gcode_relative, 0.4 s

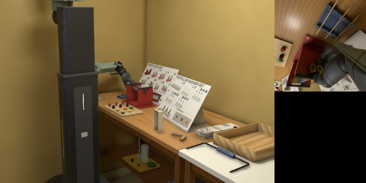R -11 -524 958, -99 10 -2, -1 -35 -94, 34, tips 19 30 148, 31 83 150, 8 83 150, -13 50 71. Base. Camera -2119 967 1523, 79 -57 -23, -59 -81 1

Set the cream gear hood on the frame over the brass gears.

G91 G1 X17.3 Y-1.6 Z2.1 A-0.6 B-0.5 C-0.8 S36.9
M100 (index) 0.0 -1.7 0.2
M100 (middle) 0.0 -2.2 -0.1
M100 (ring) 0.1 -0.6 4.3
